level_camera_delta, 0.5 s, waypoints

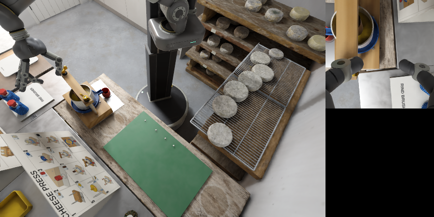R -505 614 495, 23 90 -36, -75 -8 -66, 58, tips 0 -39 169, 30 116 164, 0 42 172, -30 125 157. Base. Camera 856, 4 88 48, 100 -5 0

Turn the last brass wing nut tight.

R498502536501462499506t500494501i500508494m500500500r500500500 B500500501
